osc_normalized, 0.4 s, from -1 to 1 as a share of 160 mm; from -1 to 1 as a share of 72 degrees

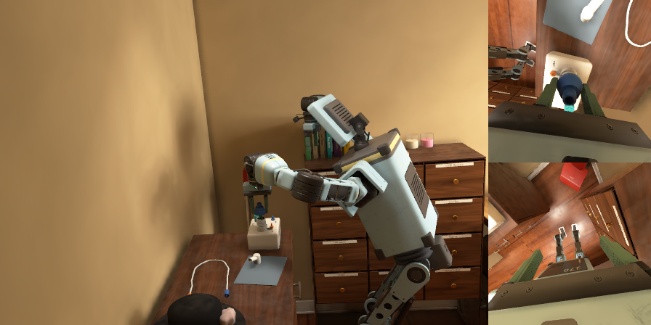R 353 -94 321, 0 0 -100, 0 -100 0, 110. L 441 390 167, -1 0 -100, 95 31 -1, 45. Base. Camera -314 1994 837, 43 -87 -25, -90 -42 -10

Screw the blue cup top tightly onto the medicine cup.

[0.000, 0.000, 0.000, 0.000, 0.000, 0.000, -1.00, 0.005, -0.016, -0.031, 0.000, 0.000, 0.000, 0.26, 0.000, 0.000, 0.000]
